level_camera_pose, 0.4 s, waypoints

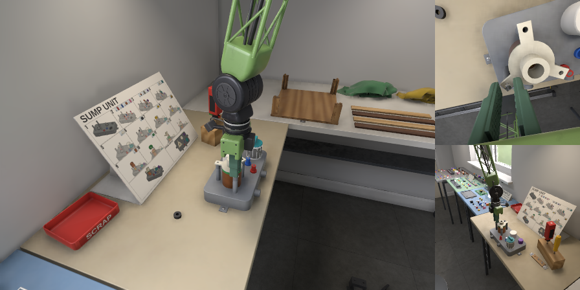R 41 440 547, 0 100 0, 34 0 94, 19. Camera 546, -1 53 85, 100 2 0
R510610387500600500534500594019

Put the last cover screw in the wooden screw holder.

R510611387
